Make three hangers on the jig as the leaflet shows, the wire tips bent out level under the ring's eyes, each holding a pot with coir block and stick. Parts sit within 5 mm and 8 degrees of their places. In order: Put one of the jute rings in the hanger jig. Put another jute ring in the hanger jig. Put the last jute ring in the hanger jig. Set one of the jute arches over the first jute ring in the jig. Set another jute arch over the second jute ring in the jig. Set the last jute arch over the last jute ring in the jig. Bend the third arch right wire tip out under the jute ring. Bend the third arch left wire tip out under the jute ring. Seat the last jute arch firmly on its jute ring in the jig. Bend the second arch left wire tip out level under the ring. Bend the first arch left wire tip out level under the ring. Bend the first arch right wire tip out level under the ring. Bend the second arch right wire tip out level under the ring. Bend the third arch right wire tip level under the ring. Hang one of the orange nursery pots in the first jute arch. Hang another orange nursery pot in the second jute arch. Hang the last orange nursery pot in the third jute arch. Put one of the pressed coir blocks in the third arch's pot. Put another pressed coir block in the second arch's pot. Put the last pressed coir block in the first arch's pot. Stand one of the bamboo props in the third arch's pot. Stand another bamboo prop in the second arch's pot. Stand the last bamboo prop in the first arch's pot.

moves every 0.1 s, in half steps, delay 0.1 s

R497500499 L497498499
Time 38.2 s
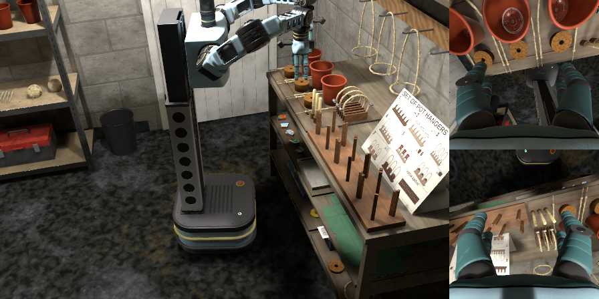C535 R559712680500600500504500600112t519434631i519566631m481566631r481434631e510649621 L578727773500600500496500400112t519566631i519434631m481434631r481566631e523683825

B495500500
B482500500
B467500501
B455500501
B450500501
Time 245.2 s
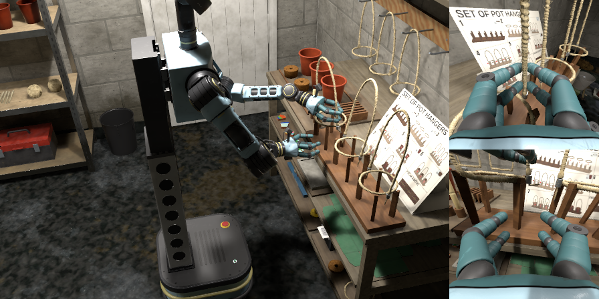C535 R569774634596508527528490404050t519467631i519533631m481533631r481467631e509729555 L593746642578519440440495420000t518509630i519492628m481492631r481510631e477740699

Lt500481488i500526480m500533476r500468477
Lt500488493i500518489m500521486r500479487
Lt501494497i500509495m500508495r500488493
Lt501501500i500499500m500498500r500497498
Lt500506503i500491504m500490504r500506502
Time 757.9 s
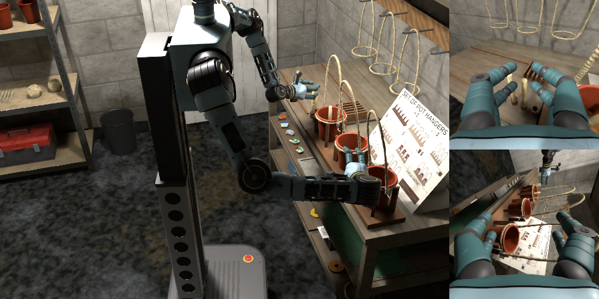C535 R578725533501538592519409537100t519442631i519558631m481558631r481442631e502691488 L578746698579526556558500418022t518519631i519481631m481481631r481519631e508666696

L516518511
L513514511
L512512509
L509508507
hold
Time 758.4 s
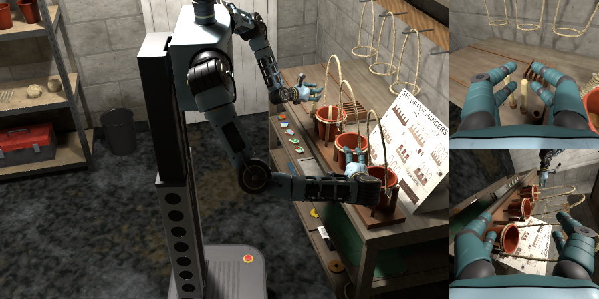C535 R578725533501538592519409537100t519442631i519558631m481558631r481442631e502691488 L582751701579526556558500418022t518519631i519481631m481481631r481519631e511669693

hold
hold
Lt500494500i500505500m500505500r500495500
hold
Lt500494500i500506500r500495500
Lt500494500i500506500m500505500r500495500
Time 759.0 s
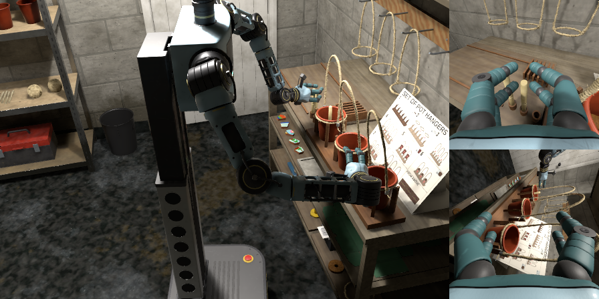C535 R578725533501538592519409537100t519442631i519558631m481558631r481442631e502691488 L582752701579526556558500418013t518514631i519485631m481484631r481515631e511669693

Lt500494500i500506500r500495500
Lt500494500i500506500m500505500r500495500
Lt500495500i500506500m500499500r500500499
Lt500498499i500504499m500502499r500498499
Lt500497498i500505497m500507497r500493497
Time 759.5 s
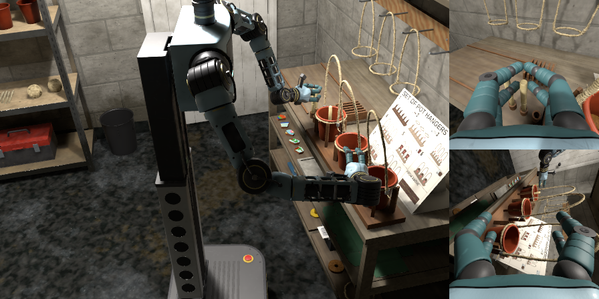C535 R578725533501538592519409537100t519442631i519558631m481558631r481442631e502691488 L582752701579526556558500418000t518506632i519492632m481486632r481513631e511669693

Li500504497
hold
Lm500506498
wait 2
L497478499
L497458499
L497440499
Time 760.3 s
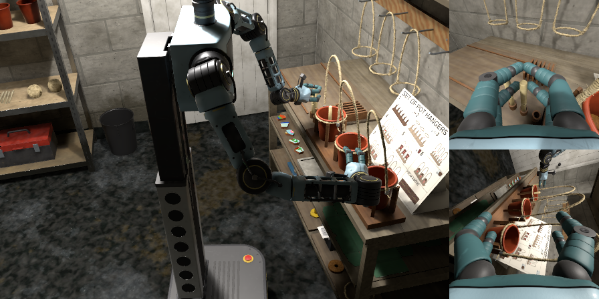C535 R578725533501538592519409537100t519442631i519558631m481558631r481442631e502691488 L582751701579526556558500418000t518505631i519492630m481487631r481512631e511669693

L494432497
L484424493
L477416488
L467408483
L460402479
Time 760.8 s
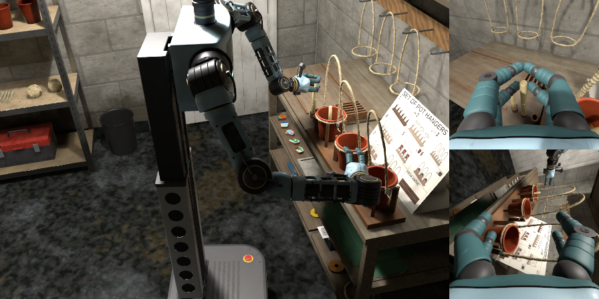C535 R578725533501538592519409537100t519442631i519558631m481558631r481442631e502691488 L580735700579526556558500419000t518505631i519492630m481487631r481512631e504658702

L457400470501502497500
L457402458501506497500
L462414439502512499500
L470428418502518499500
L481450400502524499500
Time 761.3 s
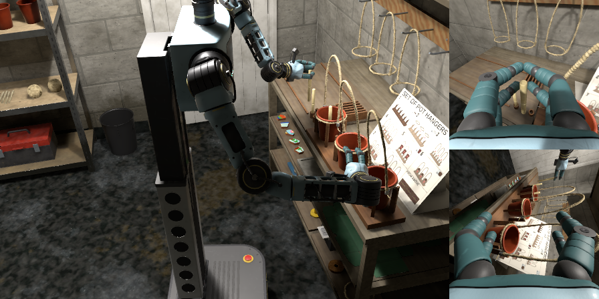C535 R578725533501538592519409537100t519442631i519558631m481558631r481442631e502691488 L572717692581526553555500416000t518505631i519492630m481487631r481512631e494648707

L491470387499530498500
L498486378499534498500
L501494376499534498500t500498499e540526486
L500496374502534499500
L503498375502534499500i500503499
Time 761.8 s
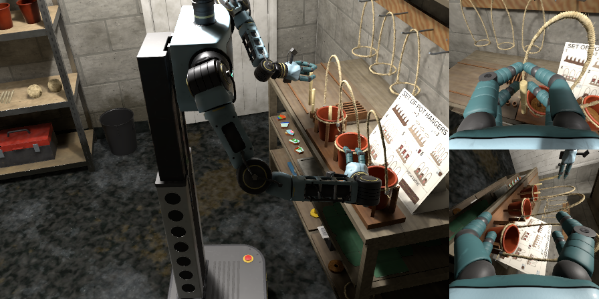C535 R578725533501538592519409537100t519442631i519558631m481558631r481442631e502691488 L570712671589526537538500408000t518505631i519492630m481487631r481512631e497651706

L506498376500532500500
L509498377500528500500
L513498376500524500500
L517498376500518500500
L523498377499512498500e579550430
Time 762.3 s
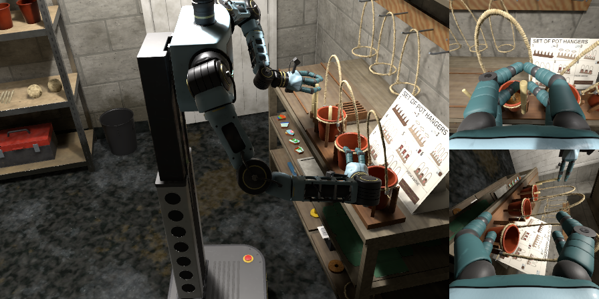C535 R578725533501538592519409537100t519442631i519558631m481558631r481442631e502691488 L572711645595526518518500402000t518505630i519492631m481487631r481512631e508659700

L527500377
L533498379
L541500385
L555502405
L569506427
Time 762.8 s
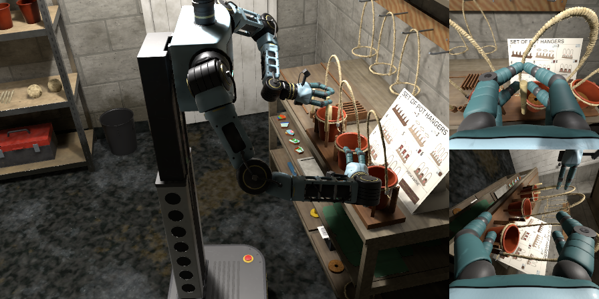C535 R578725533501538592519409537100t519442631i519558631m481558631r481442631e502691488 L580712618596525513514500401000t518505630i519492631m481487631r481512631e526671680

L578516454
L583526475
L577542492
L565556504
L549566508
